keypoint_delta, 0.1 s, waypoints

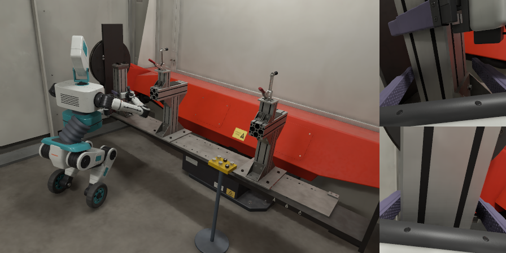R -603 823 2575, -64 1 77, 77 0 64, 128. L -584 915 2517, 20 -2 98, 98 0 -20, 128. Base. Camera 1043, 3 41 91, 100 -7 0

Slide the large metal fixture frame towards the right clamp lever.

R532499515508496521522496503 L518498499517500484523500507 B500500500
